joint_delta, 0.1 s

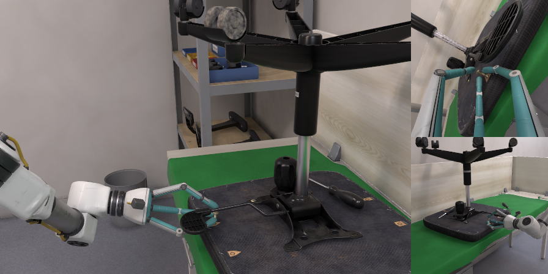R joints 69 56 -121 102 -33 -73 -48, 680 -328 86, 95 -23 -19, -19 4 -98, 20, tips 0 -18 199, 13 7 199, -14 7 199. Torso joints 329. Base. Camera 411 -1293 626, 25 91 -33, 96 -28 -5

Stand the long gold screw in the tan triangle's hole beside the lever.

R500500500500500500500502t500501500i503501500m498502500 B500500500
